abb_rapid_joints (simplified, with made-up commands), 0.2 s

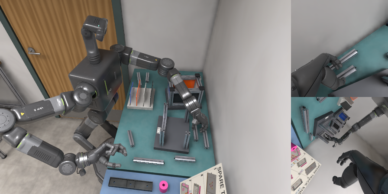R joints 52 126 -93 131 -137 -47 119, 300 -400 1130, 100 -4 0, 4 100 -1, 43, tips 15 17 124, 24 75 125, 6 76 125, -10 40 66, -22 39 59. L joints 81 6 -93 57 -121 71 -109, 605 19 920, -19 -4 -98, -95 -24 19, 33, tips 15 -23 124, 24 -71 125, 6 -71 126, -10 -40 66, -22 -39 59. Torso joints 357. Base. Camera 550 -736 1904, -25 67 -70, 95 32 -3
T_ROB_R: MoveAbsJ [52.4,126.1,-93.4,130.7,-136.6,-47.5,119.1], v10, fine, tool0;
T_ROB_R: g_MoveTo 43.3;
T_ROB_R: Set_thumb [15.2,17.5,124.3];
T_ROB_R: Set_index [24.1,75.4,125.3];
T_ROB_R: Set_middle [6.0,76.2,125.5];
T_ROB_R: Set_ring [-9.8,40.0,66.3];
T_ROB_R: Set_little [-21.6,39.2,59.1];
T_ROB_L: MoveAbsJ [80.6,6.3,-93.3,56.6,-120.6,71.1,-108.8], v10, fine, tool0;
T_ROB_L: g_MoveTo 33.0;
T_ROB_L: Set_thumb [15.2,-23.1,124.4];
T_ROB_L: Set_index [23.7,-70.9,125.4];
T_ROB_L: Set_middle [6.4,-71.2,125.6];
T_ROB_L: Set_ring [-9.7,-39.8,66.2];
T_ROB_L: Set_little [-21.6,-39.1,59.3];
Set_torso [356.7];
Set_base [0.0,0.0,0.0];

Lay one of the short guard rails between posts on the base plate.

T_ROB_R: g_MoveTo 43.5;
T_ROB_R: Set_thumb [14.5,17.1,124.3];
T_ROB_R: Set_ring [-9.9,40.0,66.0];
T_ROB_R: Set_little [-21.4,39.2,59.1];
T_ROB_L: MoveAbsJ [78.7,5.9,-94.2,55.9,-121.8,69.2,-107.5], v150, fine, tool0;
T_ROB_L: g_MoveTo 33.2;
T_ROB_L: Set_thumb [15.1,-22.8,125.0];
T_ROB_L: Set_index [23.7,-71.1,125.4];
T_ROB_L: Set_middle [6.4,-71.1,126.0];
T_ROB_L: Set_ring [-9.8,-39.9,66.7];
T_ROB_L: Set_little [-21.3,-38.5,59.4];
Set_base [-0.1,0.0,0.0];
